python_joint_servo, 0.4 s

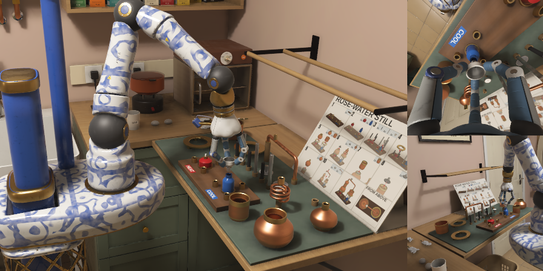R joints -60 22 -94 128 35 51 -71, 390 -121 134, 15 -1 -99, 95 28 14, 33, tips 0 -24 146, 22 13 146, -20 11 146. Torso joints 540. Base. Camera -116 -1215 708, 33 86 -38, 94 -35 3
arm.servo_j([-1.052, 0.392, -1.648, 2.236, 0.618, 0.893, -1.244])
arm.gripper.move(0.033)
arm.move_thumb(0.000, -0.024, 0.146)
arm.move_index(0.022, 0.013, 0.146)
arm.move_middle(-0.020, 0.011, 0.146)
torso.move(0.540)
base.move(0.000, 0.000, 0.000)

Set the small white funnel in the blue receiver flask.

arm.servo_j([-1.026, 0.389, -1.617, 2.243, 0.626, 0.874, -1.251])
arm.gripper.move(0.018)
arm.move_thumb(0.000, -0.016, 0.143)
arm.move_index(0.012, 0.008, 0.142)
arm.move_middle(-0.010, 0.005, 0.142)
